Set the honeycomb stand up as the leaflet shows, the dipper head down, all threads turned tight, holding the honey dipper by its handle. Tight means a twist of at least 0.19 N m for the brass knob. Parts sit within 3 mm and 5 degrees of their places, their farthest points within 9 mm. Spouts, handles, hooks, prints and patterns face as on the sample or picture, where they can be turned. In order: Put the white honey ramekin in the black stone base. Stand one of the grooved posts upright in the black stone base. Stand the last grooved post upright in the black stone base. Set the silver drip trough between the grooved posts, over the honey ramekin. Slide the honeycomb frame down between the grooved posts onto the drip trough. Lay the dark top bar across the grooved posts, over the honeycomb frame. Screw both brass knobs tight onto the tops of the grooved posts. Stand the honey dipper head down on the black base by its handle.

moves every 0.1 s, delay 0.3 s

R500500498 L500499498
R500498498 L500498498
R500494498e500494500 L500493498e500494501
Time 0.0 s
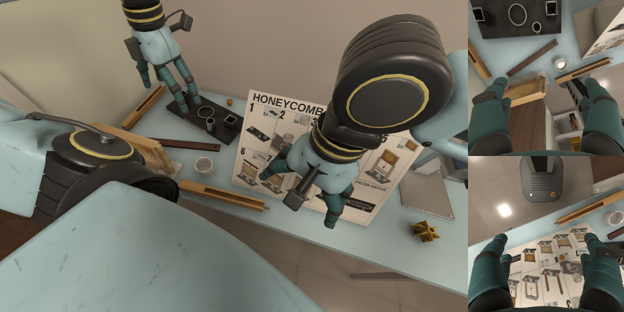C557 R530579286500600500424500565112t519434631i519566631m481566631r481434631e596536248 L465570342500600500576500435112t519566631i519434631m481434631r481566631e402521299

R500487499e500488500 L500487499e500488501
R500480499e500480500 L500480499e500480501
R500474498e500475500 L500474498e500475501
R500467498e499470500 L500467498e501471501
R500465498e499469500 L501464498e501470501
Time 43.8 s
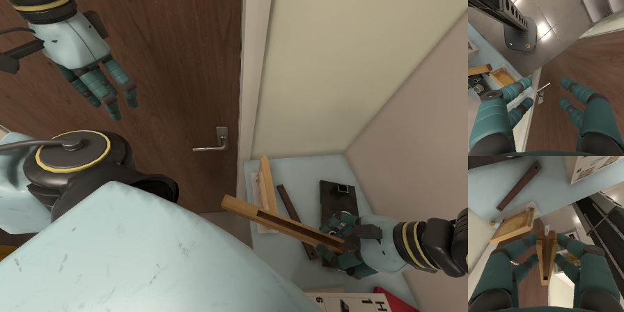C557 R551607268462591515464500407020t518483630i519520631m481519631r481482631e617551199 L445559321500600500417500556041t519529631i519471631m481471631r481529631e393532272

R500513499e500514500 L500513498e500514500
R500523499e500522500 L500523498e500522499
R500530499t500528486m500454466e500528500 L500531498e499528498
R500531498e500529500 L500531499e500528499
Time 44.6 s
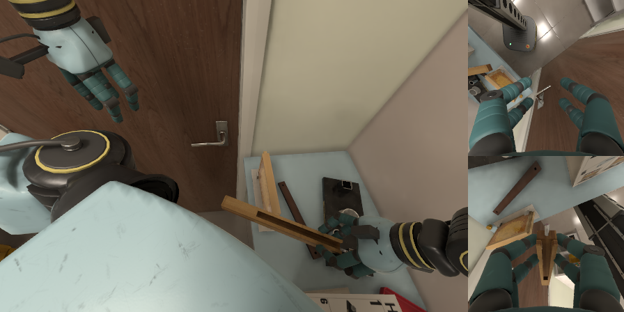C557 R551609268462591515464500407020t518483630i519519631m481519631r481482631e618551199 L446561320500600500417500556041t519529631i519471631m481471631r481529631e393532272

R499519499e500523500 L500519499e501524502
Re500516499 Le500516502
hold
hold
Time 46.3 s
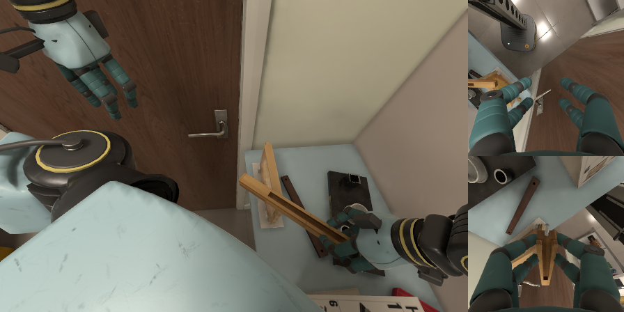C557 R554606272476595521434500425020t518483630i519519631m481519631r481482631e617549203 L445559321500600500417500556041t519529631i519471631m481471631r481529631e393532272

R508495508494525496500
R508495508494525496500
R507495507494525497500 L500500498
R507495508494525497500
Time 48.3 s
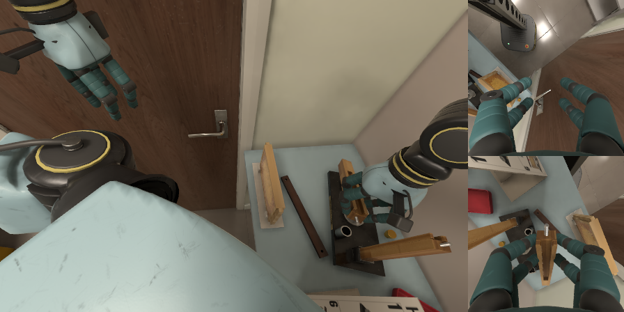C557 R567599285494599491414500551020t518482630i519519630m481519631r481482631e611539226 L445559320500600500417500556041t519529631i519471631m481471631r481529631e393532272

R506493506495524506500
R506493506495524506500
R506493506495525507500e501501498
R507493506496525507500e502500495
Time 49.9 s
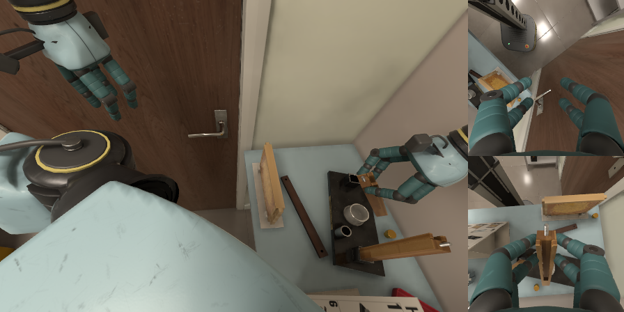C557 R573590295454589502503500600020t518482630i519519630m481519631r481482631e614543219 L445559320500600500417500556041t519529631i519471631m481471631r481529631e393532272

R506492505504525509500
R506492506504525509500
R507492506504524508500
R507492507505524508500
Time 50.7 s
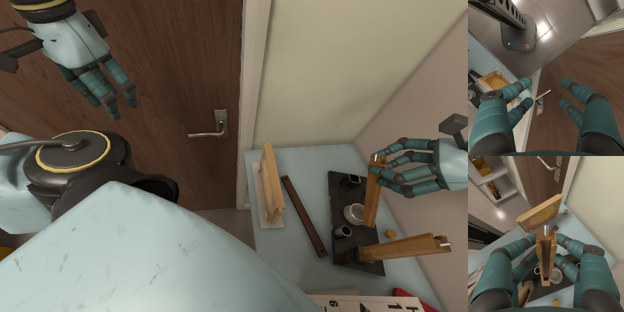C557 R577585301447576537557500582020t518482630i519519630m481519631r481482631e617545203 L445559320500600500417500556041t519529631i519471631m481471631r481529631e393532272

R510492509508524506500
R512493510508524506500
R513493511508524505500
R516493513508524505500
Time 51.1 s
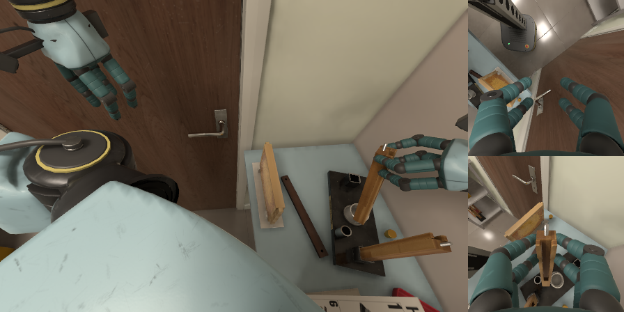C557 R580582304454569556577500564020t518482630i519519630m481519631r481482631e617545197 L445559320500600500417500556041t519529631i519471631m481471631r481529631e393532272

R518494514509525504500
R521494516509525503500
R523495517510524502500
R526496519510524502500
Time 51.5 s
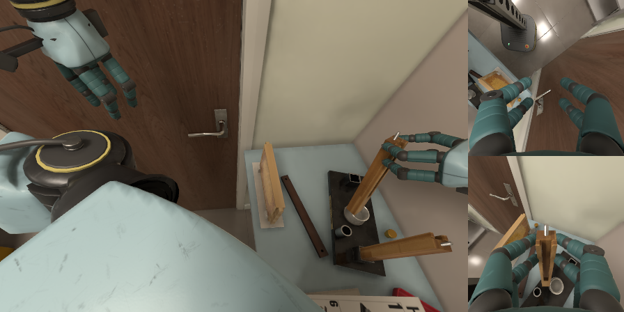C557 R585580308465562570590500545020t518482630i519519630m481519631r481482631e617544194 L446559321500600500417500556041t519529631i519471631m481471631r481529631e393532272

R528499521510524501500
R532502523509524501500
R534506524509524500500
R532512522509522500500
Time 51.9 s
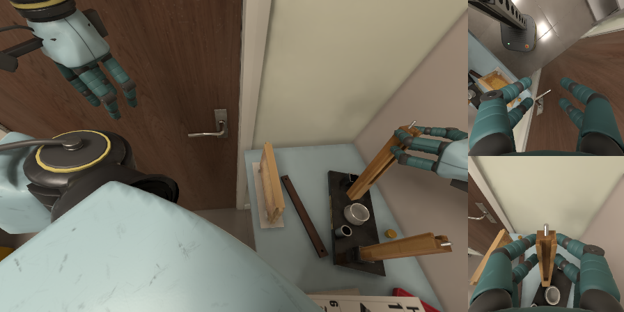C557 R593579314484554583598500519020t518482630i519519630m481519631r481482631e616543194 L446559321500600500417500556041t519529631i519471631m481471631r481529631e393532272

R527516518508520499500
R519517512506515499500
R511515506504511499500
R505510502
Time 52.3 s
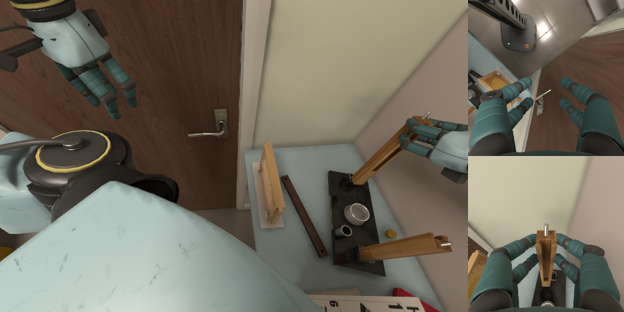C557 R604582323508544589600500491020t518482630i519519630m481519631r481482631e617549200 L446559320500600500417500556041t519529631i519471631m481471631r481529631e393532272

hold
hold
hold
hold
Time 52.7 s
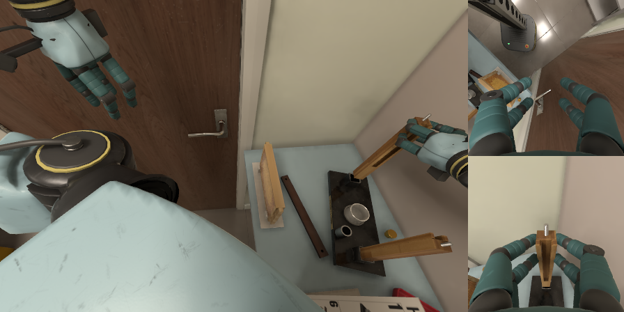C557 R608586325518541589598500480020t518482630i519519630m481519631r481482631e617554202 L445559320500600500417500556041t519529631i519471631m481471631r481529631e393532272

R499501500499500500500
R499503501498500499500e500502503
R499506501e499507505
R499509500e499511502
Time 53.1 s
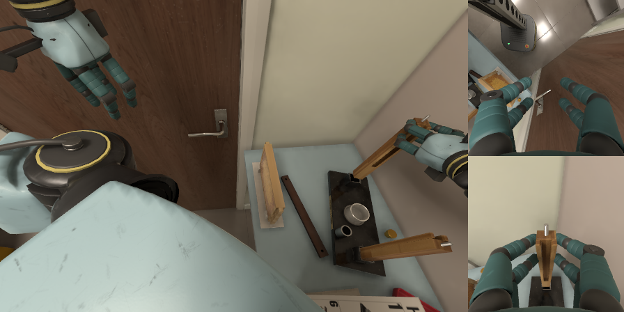C557 R608587325519541589598500479020t518482630i519519630m481519631r481482631e617555203 L445559320500600500417500556041t519529631i519471631m481471631r481529631e393532272

R499510499
R499510499
R500510499
R499512499e499511499
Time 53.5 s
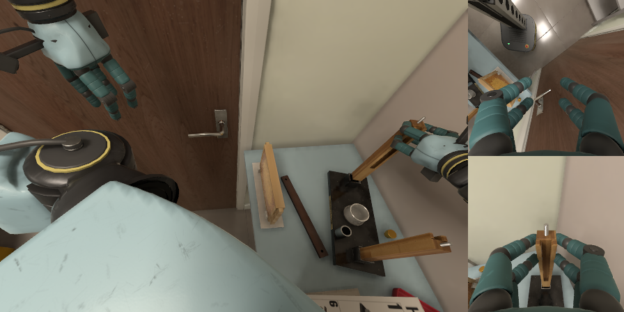C557 R608590326519542589598499479020t518482630i519519630m481519631r481482631e617558204 L445559320500600500417500556041t519529631i519471631m481471631r481529631e393532272

R500514498e498515499
R499519498e497519500
R500522499e497520499
R500524499e496521500
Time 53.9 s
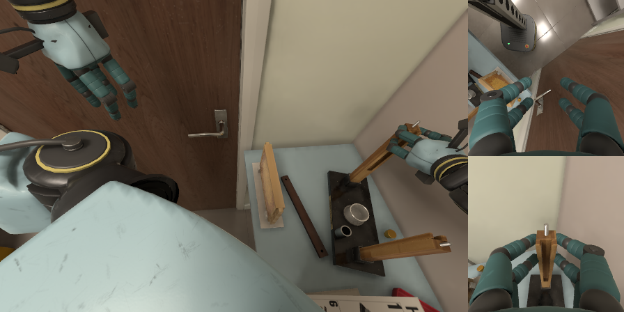C557 R608593326519542589598499479020t518482630i519519630m481519631r481482631e617561204 L445559320500600500417500556041t519529631i519471631m481471631r481529631e393532272

R500522499e496518499
R500519499
R500513499
R500508498
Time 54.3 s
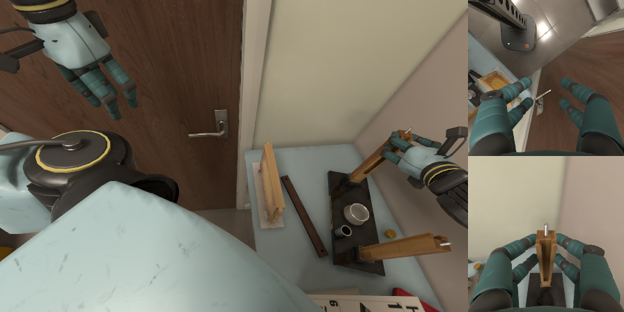C557 R608600326519542589598499479020t518482630i519519630m481519631r481482631e616567204 L446559321500600500417500556041t519529631i519471631m481471631r481529631e393532272

R500504499499500501500
R501500501
hold
hold
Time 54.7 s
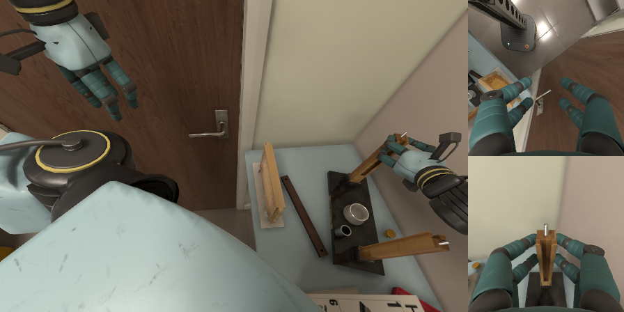C557 R609601326519541589598499479020t518482630i519519630m481519631r481482631e616569204 L446560321501600500417500556041t519529631i519471631m481471631r481529631e394532273

R500500499
hold
hold
Rt500515495i500475488m500473487r500525489
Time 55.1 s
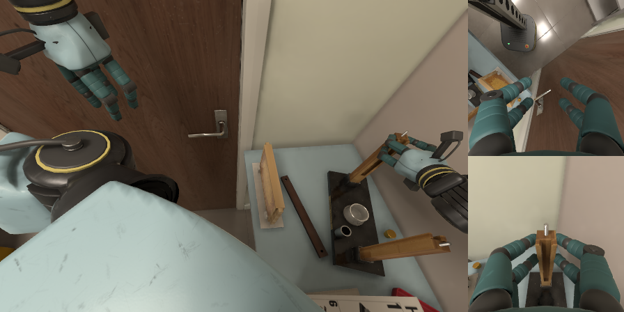C557 R608601326519542589598499479020t518482630i519519630m481518631r481482631e615568203 L446559321500600500417500556041t519529631i519471631m481471631r481529631e393532272

Rt501500500i500501500m500501500r500501500
Rt500498500i500502500m500502500r500498500
Rt500496500i500504500m500504500r500496500
Rt500491500i500508500m500508500r500491500
Rt500491500i500509500m500509499r500491499
Rt500494500i500505500m500506500r500494500
Rt500498500m500502500
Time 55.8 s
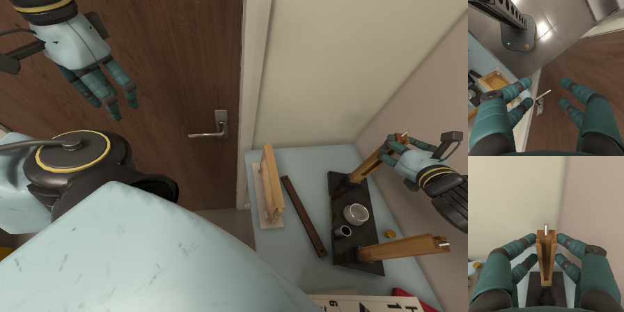C557 R608601326519542589598499479027t518479631i519522631m481522631r481479631e616568203 L446560321500600500417500556041t519529631i519471631m481471631r481529631e393532272

hold
hold
R499494493t500488500i500512500m500512500r500488500
R497488484t500486500i500514500m500514500r500486500
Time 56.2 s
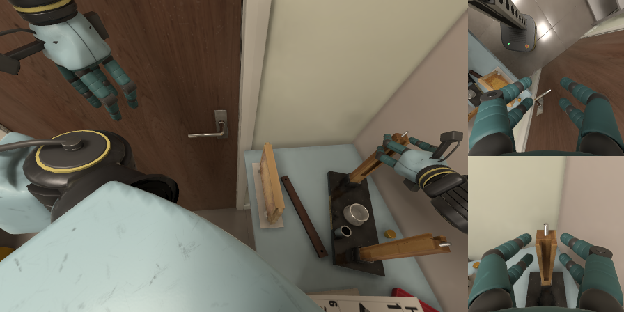C557 R608601326519542589598499479042t518471631i519529631m481529631r481471631e615568203 L445559320500600500417500556041t519529631i519471631m481471631r481529631e393532272

R496478469498499500500
R498473455496497501500i500506500
R506479443491495502500
R516490437488493502500
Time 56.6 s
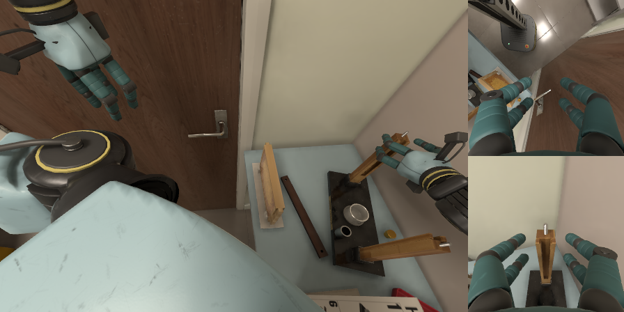C557 R608598322519543588598499479065t518459631i519540631m481540631r481460631e616566199 L445560320500600500417500556041t519529631i519471631m481471631r481529631e393532272

R524502435486493502500
R528510435485493503500
R527516435484493503500
R524520435483493503500
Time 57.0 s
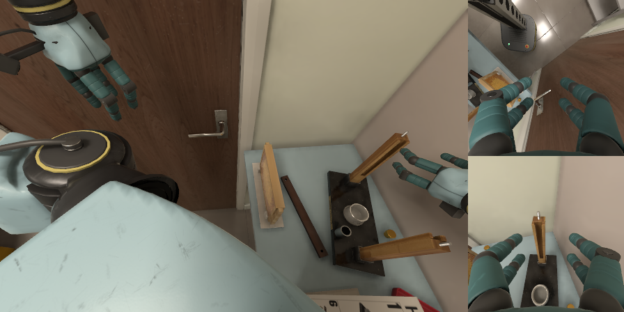C557 R612594304513553584599498485069t518457631i519542631m481543631r481457631e615558182 L446559321500600500417500556041t519529631i519471631m481471631r481529631e393532272

R519522434482493502500
R513524434481494502500
R507526433480495502500
R503527433479495502500
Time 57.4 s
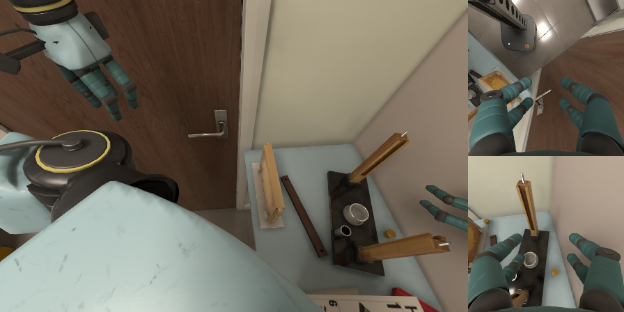C557 R619600283506567574600499492069t518457631i519542631m481543631r481457631e608554167 L446559321500600500417500556041t519529631i519471631m481471631r481529631e393532272

R499527433479496501500e478497471
R496528432480497501500e477497472
R494529433481497501500e475498472
R493529432481498501500
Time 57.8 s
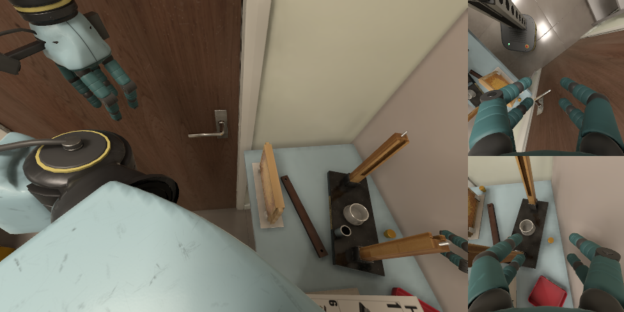C557 R621609262502581558600499498069t518457631i519542631m481543631r481457631e601552157 L446559321500600500417500556041t519529631i519471631m481471631r481529631e393532272

R493529433482498501500
R493530433483499500500
R493530433485500500500
R494530433486500500500
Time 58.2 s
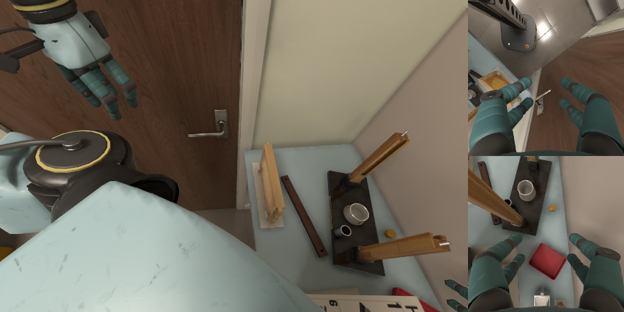C557 R620617243500590543600500500069t518457631i519542631m481543631r481457631e595551150 L446559321500600500417500556041t519529631i519471631m481471631r481529631e393532273

R495530433487500501500e471489482
R495531433487501501500e474490486
R496532434487501500500e477491489
R496533435487501500500
